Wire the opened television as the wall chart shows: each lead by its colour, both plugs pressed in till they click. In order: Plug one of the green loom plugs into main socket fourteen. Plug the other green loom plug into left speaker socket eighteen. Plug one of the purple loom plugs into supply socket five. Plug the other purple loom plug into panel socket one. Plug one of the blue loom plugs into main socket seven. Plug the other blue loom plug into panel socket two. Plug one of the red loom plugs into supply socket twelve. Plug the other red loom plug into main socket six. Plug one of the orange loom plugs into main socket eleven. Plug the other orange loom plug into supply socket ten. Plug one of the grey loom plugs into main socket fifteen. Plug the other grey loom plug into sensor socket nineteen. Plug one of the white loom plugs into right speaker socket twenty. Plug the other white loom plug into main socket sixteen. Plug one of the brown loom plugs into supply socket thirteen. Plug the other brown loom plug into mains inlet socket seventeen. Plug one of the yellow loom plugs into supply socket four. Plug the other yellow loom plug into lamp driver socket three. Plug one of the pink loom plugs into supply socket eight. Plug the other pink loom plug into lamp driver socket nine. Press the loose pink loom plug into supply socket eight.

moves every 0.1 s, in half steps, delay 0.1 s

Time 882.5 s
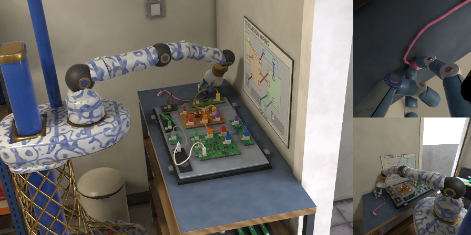C529 R515764774463582543440443556019t500528601i514506648m493503646e469690711

hold
hold
Rt500500501i508505500m492504500
Ri508506499
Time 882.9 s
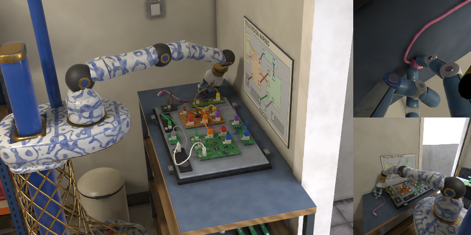C529 R515764774463582543440443556019t500528601i516506649m495504646e469690711

Rt500500499m490502499
Rm490502499
Ri500501500m489505500
Rm492506502
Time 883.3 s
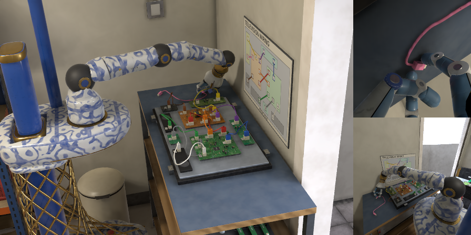C529 R515765774463582543440443557031t500528601i523511648m486507644e469690711

Ri498500499m496504502
Rt500500501i498500499m499502502
hold
Rt500500501
Rt500500501
hold
R499500499500502500500
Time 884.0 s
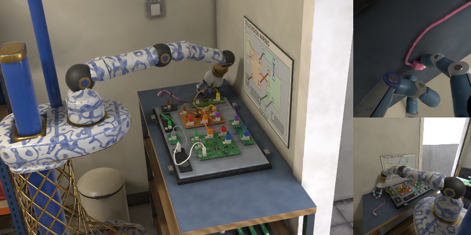C529 R515765774463582543440443557036t500528602i521512647m478512647e469690711

R496498496499510504500
R491498492496518507500
R488498486496522507500
R490498488496522507500
